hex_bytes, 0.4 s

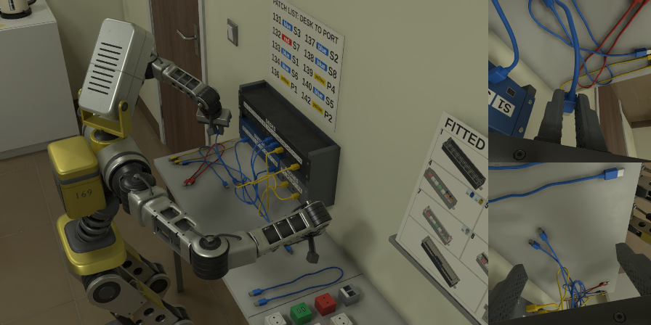R 126 1059 1130, -23 85 48, -90 0 -43, 100. L -96 1037 1682, 12 89 45, -96 -1 27, 14. Base. Camera 1245, 0 57 82, 100 0 0

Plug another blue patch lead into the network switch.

80080080080080080016487960178CA7D7B0C8BFFE800800800
